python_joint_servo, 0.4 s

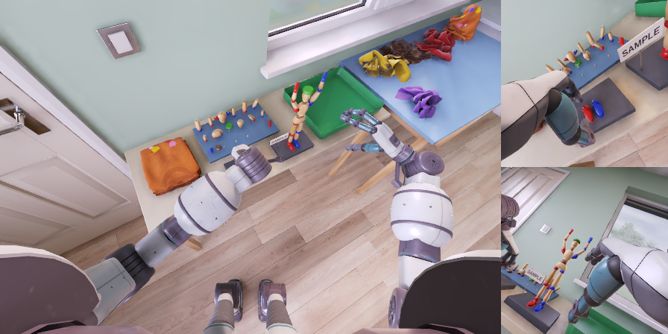R joints 9 21 21 89 116 -69 -88, 593 -354 902, 56 66 -50, 33 38 87, 119, tips 21 -14 152, 30 130 154, 6 130 154. L joints 23 17 -47 111 -16 -96 71, 520 28 760, -2 1 -100, -90 -45 2, 27, tips 25 -25 133, 25 -91 135, 9 -54 86. Torso joints 545. Base. Camera 124 0 1505, 47 0 -88, 1 -100 0
right.servo_j([0.166, 0.365, 0.369, 1.558, 2.031, -1.210, -1.531])
right.gripper.move(0.119)
right.move_thumb(0.021, -0.014, 0.152)
right.move_index(0.030, 0.130, 0.154)
right.move_middle(0.006, 0.130, 0.154)
left.servo_j([0.396, 0.300, -0.822, 1.936, -0.272, -1.671, 1.244])
left.gripper.move(0.027)
left.move_thumb(0.025, -0.025, 0.133)
left.move_index(0.025, -0.091, 0.135)
left.move_middle(0.009, -0.054, 0.086)
torso.move(0.545)
base.move(0.000, 0.000, 0.000)

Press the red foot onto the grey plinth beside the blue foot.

right.move_middle(0.006, 0.130, 0.155)
left.servo_j([0.378, 0.293, -0.836, 1.968, -0.295, -1.700, 1.247])
left.move_thumb(0.024, -0.025, 0.133)
left.move_index(0.024, -0.091, 0.135)
left.move_middle(0.009, -0.054, 0.092)
